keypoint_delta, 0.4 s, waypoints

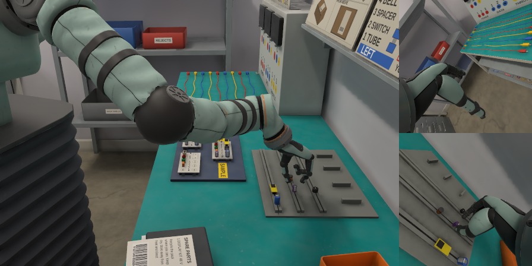R 223 461 727, 0 100 0, 100 0 -4, 11, tips 13 23 104, 13 56 105, 6 36 62. L -356 255 1279, 0 100 0, -39 0 -92, 81, tips 13 10 103, 18 -89 104, 3 -89 105. Base. Camera 511, -1 42 91, 100 2 0

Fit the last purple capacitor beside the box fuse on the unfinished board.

R500518500504501499495501500t500500500i500501500m500500500 L500500500
